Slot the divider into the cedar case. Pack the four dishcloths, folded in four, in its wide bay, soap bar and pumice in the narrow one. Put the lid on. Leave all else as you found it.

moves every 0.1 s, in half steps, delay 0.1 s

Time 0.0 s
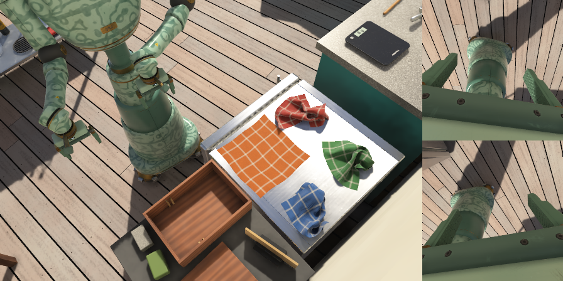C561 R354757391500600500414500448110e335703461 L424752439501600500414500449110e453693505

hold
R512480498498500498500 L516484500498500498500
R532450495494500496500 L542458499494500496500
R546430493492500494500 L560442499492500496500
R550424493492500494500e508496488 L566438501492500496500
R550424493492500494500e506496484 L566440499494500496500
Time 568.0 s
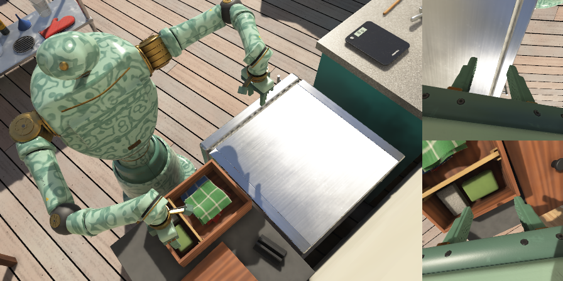C561 R442755308507599488544486411069e370723316 L515742426500600499437500578050e497700495

R504498506 L506500506 B500497500
B500498500
hold
L496498502
R496498502 L494498504 B502500500
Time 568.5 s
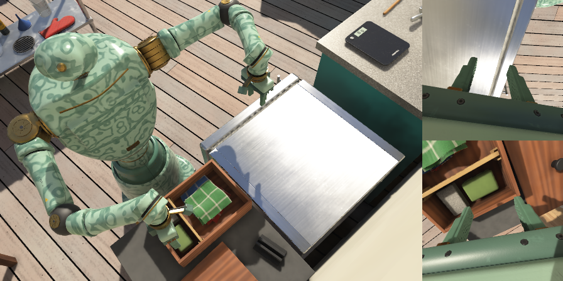C561 R442755308507599488544486411069e370723316 L516743426500600499437500578050e495701494

R492498508 L492500508 B504500500
R490500512 L490500510 B507500500
R488500514 L488498514 B509500500
R486500518 L486498518 B512500500
R482500520 L484500520 B513500500
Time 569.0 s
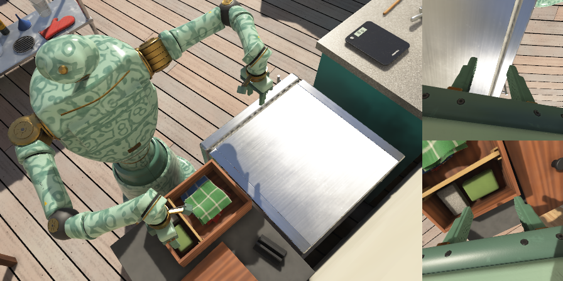C561 R442755308507599487544486411069e370723313 L515742426500600499437501577050e496702494

R480498522 L482500522 B514500500
R480498522 L480500524 B515500500
R480500524 L480498524 B516500500
R480500524 L480498522 B515500500
R480500522 L482500522 B514500500
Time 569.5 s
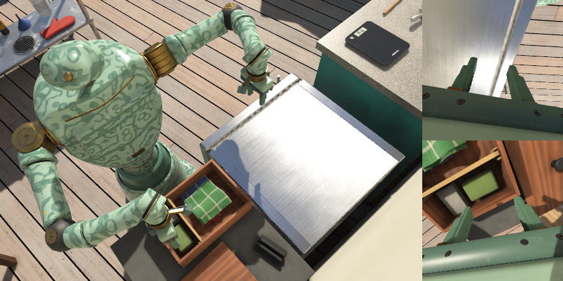C561 R442755308507599487544485411069e370722304 L515742426500600499437501577050e498707494

R482498522e492502496 L482500522 B513500500
R484498520 L484498520 B512500500
R486500516 L486498516 B510500500
R490500512 L488500512 B508500500
R492498508 L492500508 B505500500
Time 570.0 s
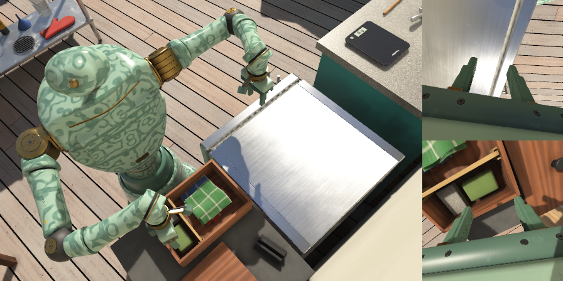C561 R442755308507599487544486411069e371722298 L515743426500600499437501577050e499711493

R496498504 L496498506 B503500500
hold
R498500502
hold
hold
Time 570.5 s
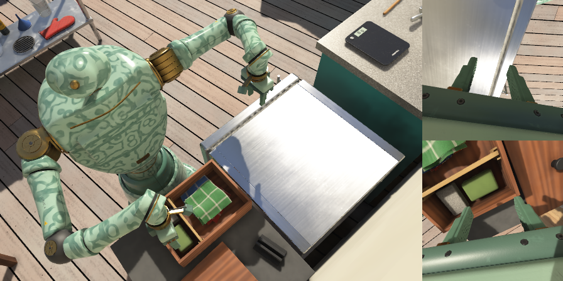C561 R442755308507599487544486411069e372721296 L515742426500600499437501577050e499712492

hold
R508502484502514496500
R513504468504530492497
R517504462506536492500
R517502460506536492500
R519502462504536490500
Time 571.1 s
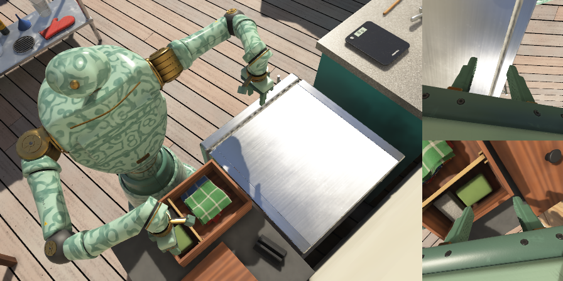C561 R444756303508599489528487405066e372722296 L515742426500600499437500577050e499712492

R517504462504536490496
R517504462504536490500
R517502460504536490500e508510506
R517502462504536492500
R517506462504534492496
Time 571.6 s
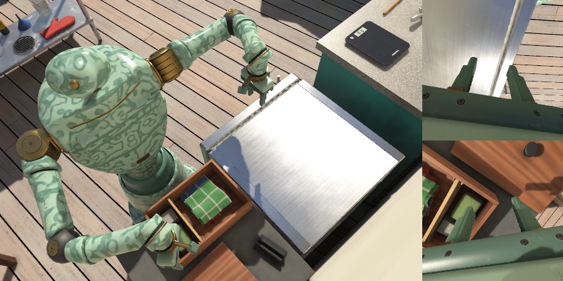C561 R449757292513599490493491401062e373724297 L515742426500600499437500577050e499712492

R519514464502534490500
R521524464500532492500
R521528466500532492500
R521530466500532492496
R519530466500532492500
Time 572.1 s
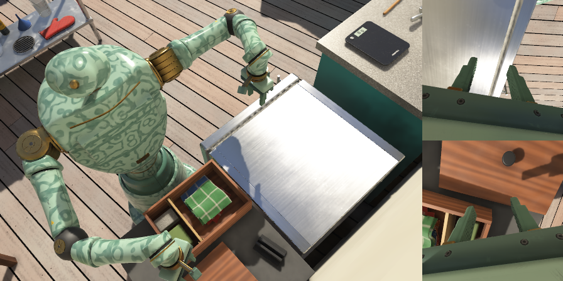C561 R455761282516598487462494408058e376726299 L515742426500600499437500577050e499712492

R519528466500532492500
R521528466500532492500
R521528466500532492496
R521528466498532492500
R519526468498530494500
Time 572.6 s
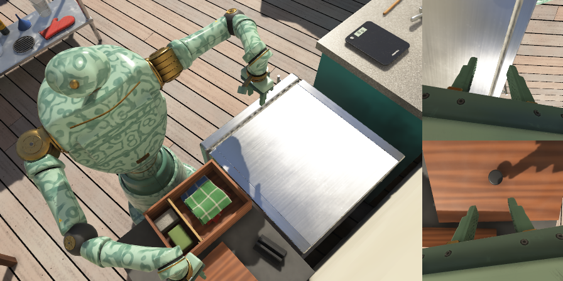C561 R460770273518597483436498423050e382728303 L515742426500600499437500577050e499712492

R512516480500518496500
hold
hold
R498498500498500500500
hold
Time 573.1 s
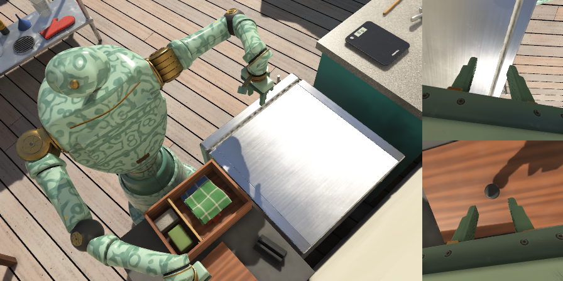C561 R463773268518596480426500433050e386728305 L515742426500600499437500577050e499712492

R500502500
R504512496
R510526492
R512532490
R510532488
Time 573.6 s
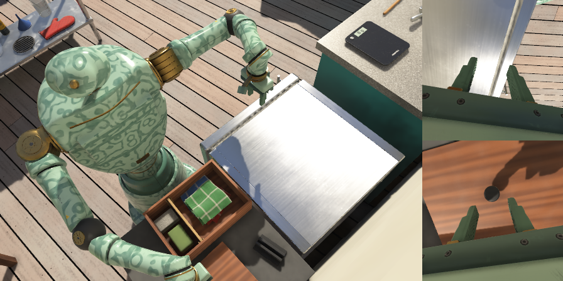C561 R464777267518596480426500433050e388728306 L515742426500600499437500577050e499712492

R508530490
R506528492
R506528492
R506524494
R502514496
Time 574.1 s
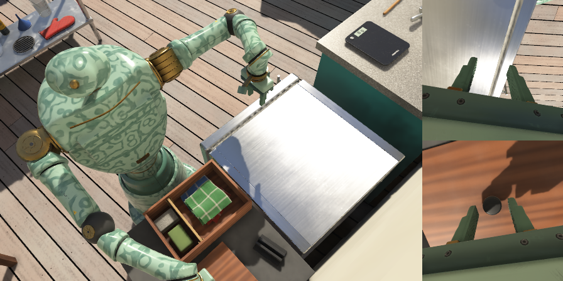C561 R466785264518596480426500433050e393728311 L515742426500600499437500577050e499712492

hold
hold
hold
R500500500500500500460
R500500502500500500460
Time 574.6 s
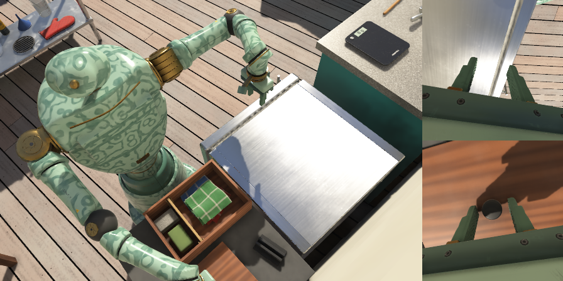C561 R466787264518596479426500433050e395728312 L515742426500600499437500577050e499712492

R500498502500500498460
hold
R498498500500500500500
R500500500500500500490
R500500500500500500490
